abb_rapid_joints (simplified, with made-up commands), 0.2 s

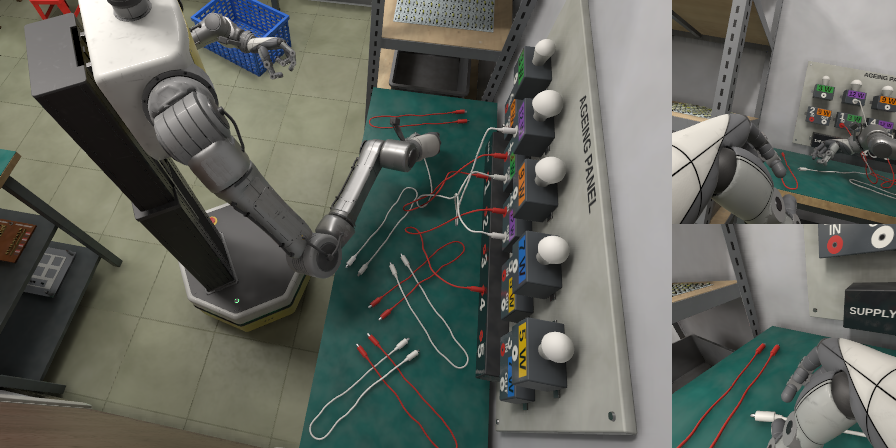R joints 18 33 -37 101 20 -43 78, 656 -142 853, 16 66 -74, 97 -24 -1, 10, tips 17 32 122, 18 69 124, 7 47 80, -11 43 71. L joints -31 21 4 140 83 -48 -7, 360 187 940, 17 -84 -52, -90 8 -42, 11, tips 17 -32 122, 18 -70 124, 7 -47 80, -11 -44 71. Torso joints 796. Base. Camera 142 -787 1868, 15 42 -90, 92 -38 -2
T_ROB_R: MoveAbsJ [17.7,32.7,-36.7,101.1,20.0,-42.8,78.0], v10, fine, tool0;
T_ROB_R: g_MoveTo 10.3;
T_ROB_R: Set_thumb [16.5,31.7,122.5];
T_ROB_R: Set_index [18.2,69.5,123.8];
T_ROB_R: Set_middle [6.9,46.9,80.1];
T_ROB_R: Set_ring [-11.0,43.3,71.0];
T_ROB_L: MoveAbsJ [-31.0,20.7,4.0,139.9,82.7,-48.4,-7.2], v10, fine, tool0;
T_ROB_L: g_MoveTo 10.9;
T_ROB_L: Set_thumb [16.5,-31.6,122.2];
T_ROB_L: Set_index [17.8,-70.2,123.9];
T_ROB_L: Set_middle [7.1,-47.1,79.6];
T_ROB_L: Set_ring [-10.8,-43.9,70.9];
Set_torso [796.2];
Set_base [0.0,0.0,0.0];

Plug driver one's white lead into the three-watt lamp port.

T_ROB_R: MoveAbsJ [18.2,32.7,-37.1,99.0,20.8,-40.7,76.7], v60, fine, tool0;
T_ROB_R: g_MoveTo 10.0;
T_ROB_R: Set_thumb [16.7,31.5,122.6];
T_ROB_R: Set_index [18.0,69.2,124.2];
T_ROB_R: Set_middle [6.8,47.0,80.2];
T_ROB_R: Set_ring [-11.0,43.3,71.1];
T_ROB_L: MoveAbsJ [-31.1,20.7,4.0,139.9,82.9,-48.4,-7.3], v10, fine, tool0;
T_ROB_L: g_MoveTo 11.1;
T_ROB_L: Set_thumb [16.1,-31.8,122.2];
T_ROB_L: Set_index [17.9,-70.5,123.0];
T_ROB_L: Set_middle [7.1,-47.2,79.8];
T_ROB_L: Set_ring [-10.8,-44.0,70.8];
